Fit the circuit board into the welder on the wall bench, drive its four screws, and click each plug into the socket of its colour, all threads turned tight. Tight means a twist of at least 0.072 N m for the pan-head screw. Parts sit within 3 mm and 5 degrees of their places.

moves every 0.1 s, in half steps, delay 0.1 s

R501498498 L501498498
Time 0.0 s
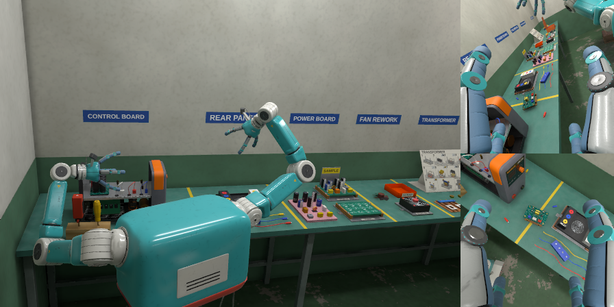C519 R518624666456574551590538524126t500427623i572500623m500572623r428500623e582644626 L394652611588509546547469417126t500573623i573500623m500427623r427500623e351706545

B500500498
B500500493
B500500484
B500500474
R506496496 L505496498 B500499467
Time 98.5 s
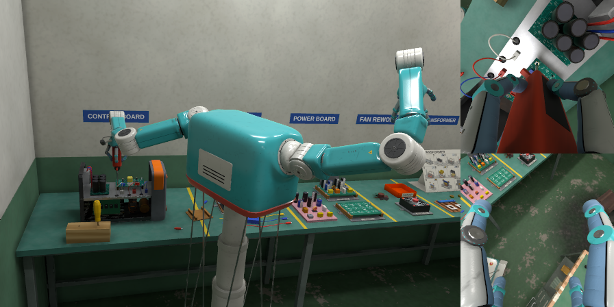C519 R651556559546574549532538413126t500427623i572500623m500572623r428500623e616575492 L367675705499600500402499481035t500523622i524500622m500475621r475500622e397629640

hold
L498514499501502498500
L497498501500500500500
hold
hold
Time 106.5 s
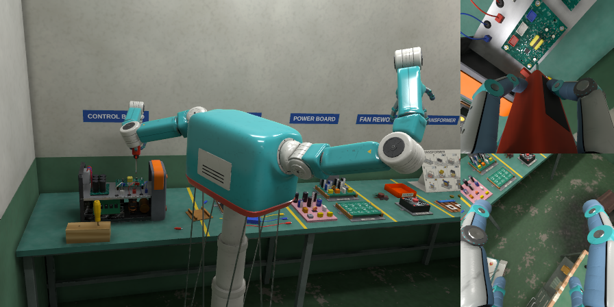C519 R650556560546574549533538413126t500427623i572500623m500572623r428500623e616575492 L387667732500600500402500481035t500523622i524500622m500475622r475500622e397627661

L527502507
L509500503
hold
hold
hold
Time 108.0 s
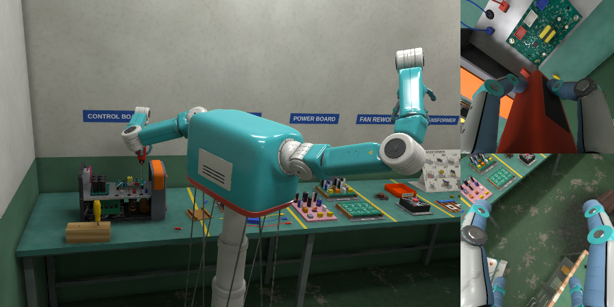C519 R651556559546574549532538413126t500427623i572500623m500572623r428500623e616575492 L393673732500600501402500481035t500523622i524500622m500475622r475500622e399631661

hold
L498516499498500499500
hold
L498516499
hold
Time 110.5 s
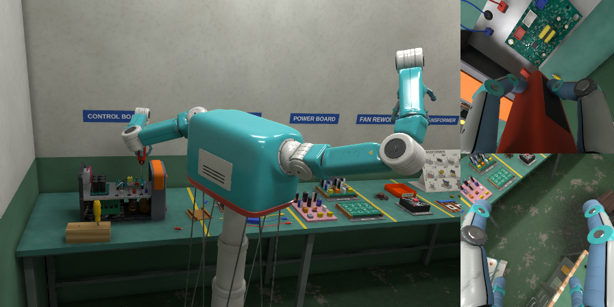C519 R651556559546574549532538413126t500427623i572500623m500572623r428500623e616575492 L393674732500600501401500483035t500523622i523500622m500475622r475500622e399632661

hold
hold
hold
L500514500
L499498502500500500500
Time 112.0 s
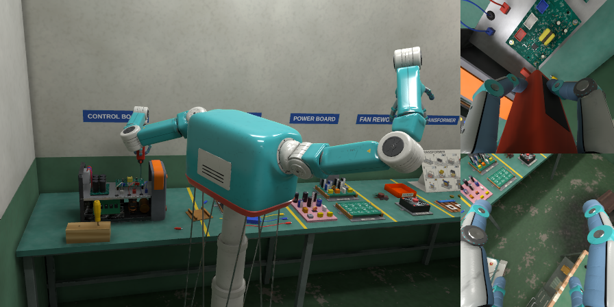C519 R650556560546574549533537413126t500427623i572500623m500572623r428500623e616575492 L391670730500600502402500478035t500523622i524500622m500475622r475500622e398631659

L468446427525502502500
L465458430533500503500
L466466429533500508500e525532394
L468470423532500511500e541552406
L464478415531500513500e553556409
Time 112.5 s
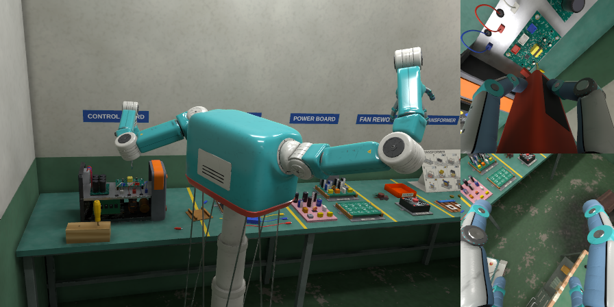C519 R650556560546574549533538413126t500427623i572500623m500572623r428500623e616575492 L382658711495596528402501479035t500523622i524500622m500475622r475500622e399632634

L459486411528498516500e563558418
L454494407521498518500e564550427
L454500407515498518500e564546444
L455506406507496517500e555530452
L456516408497496514500
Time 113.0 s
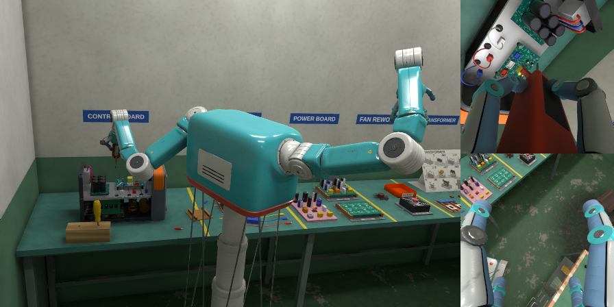C519 R650556559546574549533538413126t500427623i572500623m500572623r428500623e616575492 L370656687480586547403490477035t500523622i524500622m500475622r475500622e416647613

L450522414488496509500e526504469
L445528421483496505500e512506491
L445542428478498496500e497494497
L447550435474498491500e484480498
L450554442469498487500
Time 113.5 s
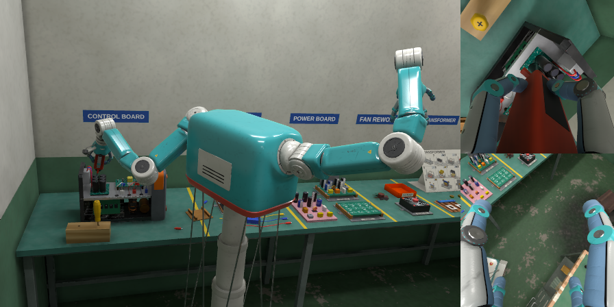C519 R650556559546574549533538413126t500427623i572500623m500572623r428500623e616575492 L356666665476591534404483476035t500523622i524500622m500475622r475500622e422648606

L456556451468498482500
L460556458471500479500
L463556461473500480500
L463560461475500481500
L465562462478500484500
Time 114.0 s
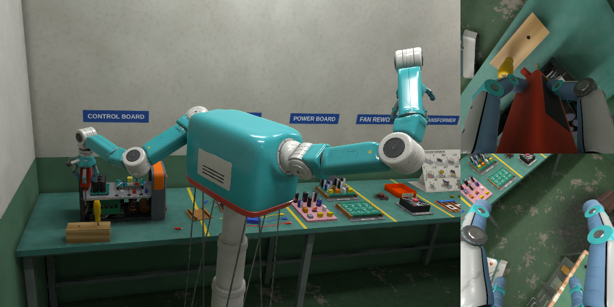C519 R650556559546574549533538413126t500427623i572500623m500572623r428500623e616575492 L345683651493599508402495479035t500523622i524500622m500475622r475500622e412640611

L472552471487500489500
L481538481493500495500e490504528
L491520488
L496508494500500500500
L499500497
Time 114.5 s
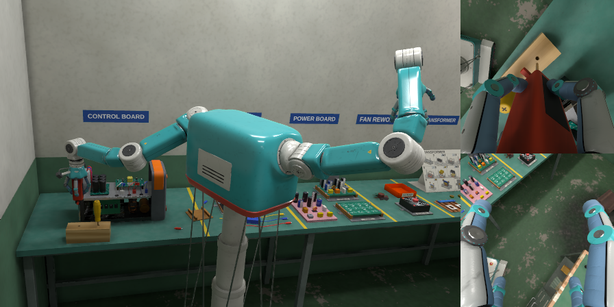C519 R650556559546574549533538413126t500427623i572500623m500572623r428500623e616575492 L339695645500600500402500479035t500523622i524500622m500475622r475500622e407639620

L500498500
hold
hold
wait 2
L499506497
L500516494
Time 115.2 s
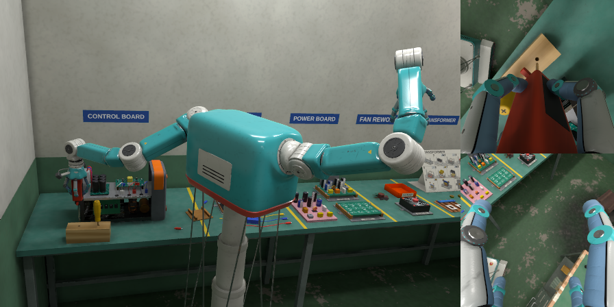C519 R650556559546574549533538413126t500427623i572500623m500572623r428500623e616575492 L339695645500600500402500479035t500523622i524500622m500475622r475500622e407639620

L499522496
L501520498
L500518500
L500522500
L500534500
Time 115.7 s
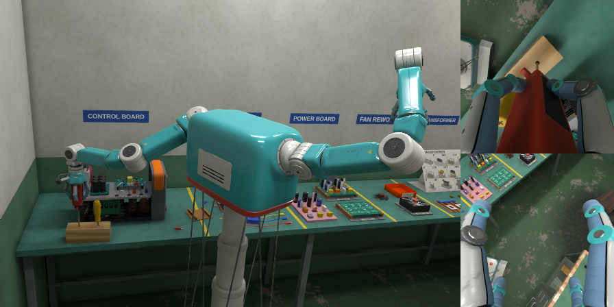C519 R650556559546574549533538413126t500427623i572500623m500572623r428500623e616575492 L339701644500600500402500479035t500523622i524500622m500475622r475500622e407640622

L500544500
L502548501
L502544501
L502532501
L500518500
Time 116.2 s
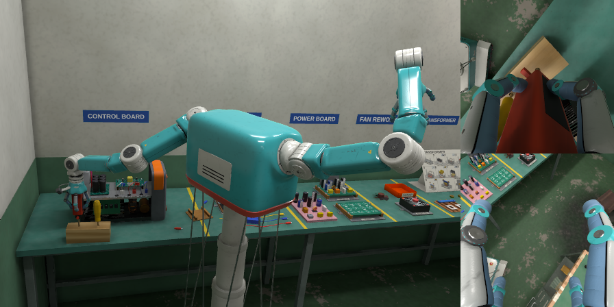C519 R650556559546574549533538413126t500427623i572500623m500572623r428500623e616575492 L339714644500600500402500479035t500523622i524500622m500475622r475500622e407643627

L500506500
hold
hold
L500498500t500475485i464500476m500535478r536500476
Lt500491497i486500495m500514495r514500495
Lt500501500i501500500m500499500r499500500
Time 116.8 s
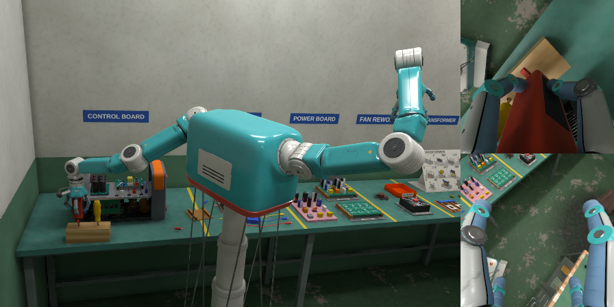C519 R650556559546574549533538413126t500427623i572500623m500572623r428500623e616575492 L338717644500600500402500479035t500524622i524500622m500475622r475500622e406643629

Lt500502500i502500500m500498500r498500500
Lt500503500i502500500m500498500r498500500
Lt500503500i503500500m500497500r497500500
Lt500506500i508500500m500494500r494500500
Li507500500
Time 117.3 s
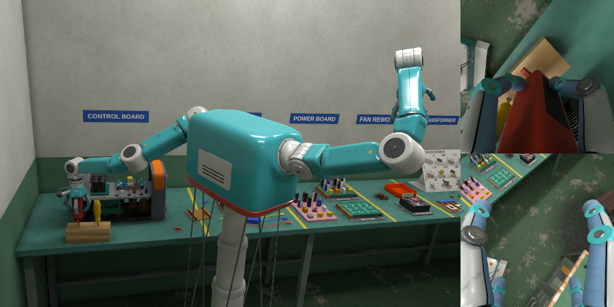C519 R651556559546574549533538413126t500427623i572500623m500572623r428500623e616575492 L338717644500600500402500479042t500528622i527500623m500472622r472500623e406643629

hold
Lt500502501m500498501
hold
hold
L502494501
L500480500
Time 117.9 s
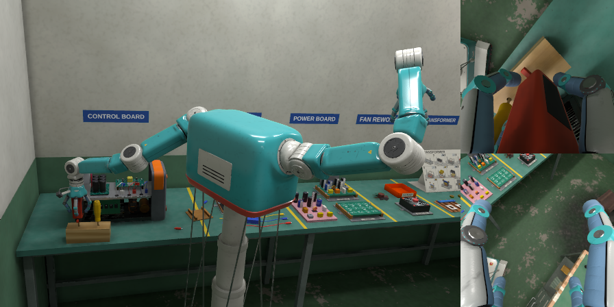C519 R651556559546574549533538413126t500427623i572500623m500572623r428500623e616575492 L339717644500600500402500479054t500534623i534500623m500466623r466500623e406643629

L500466500
L501454498e505496480
L501448498
L500446500
L499446502
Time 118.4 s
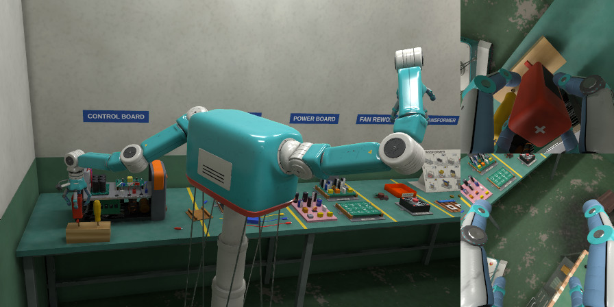C519 R651556559546574549533538413126t500427623i572500623m500572623r428500623e616575492 L339707644500600500402500479054t500534623i534500623m500466623r466500623e407642624

L499446502
L503446503
L513442511502500501500
L525442526507500505500e516506472
L540444542514498514500e534526463
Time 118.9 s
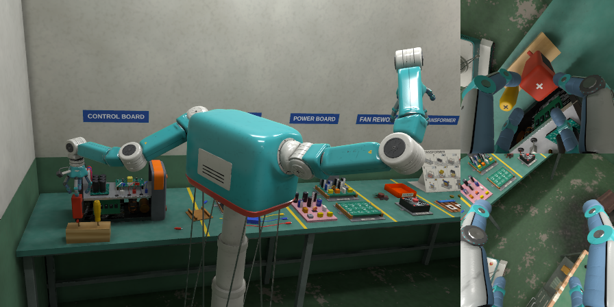C519 R650556559546574549533538413126t500427623i572500623m500572623r428500623e616575492 L340692646499600501402499479054t500534623i534500623m500466623r466500623e407638618

L557450556521498518500e546538459
L568460566526494518500e552546465
L575472571527488514500e553550481
L574484573525484507500e547550498
L575492577519482500500e536546513
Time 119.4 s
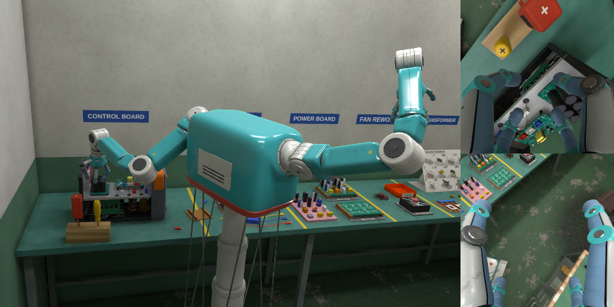C519 R651556559546574549533538413126t500427623i572500623m500572623r428500623e616575492 L357681663484597520405490471054t500534623i534500623m500466623r466500623e419648610

L575502577511482493500e522540527
L573508577505484487500e510534537
L571516576495484483500e495526549
L569522575486482480500e475504546
L565528569477482481500e458482540
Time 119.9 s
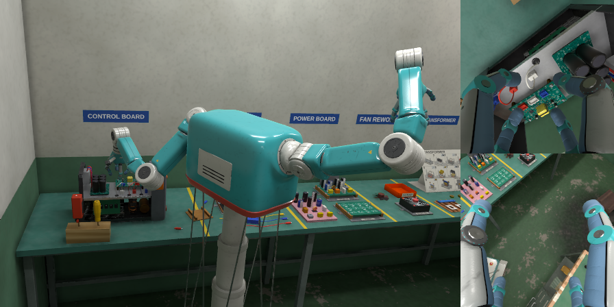C519 R651556559546574549533538413126t500427623i572500623m500572623r428500623e616575492 L377684683489597522410500455054t500534623i534500623m500466623r466500623e424658618

L559534561474484484500e453474543
L553544555477486488500e463482546
L543550547482488491500e476492543
L527546531489492496500
L514534515
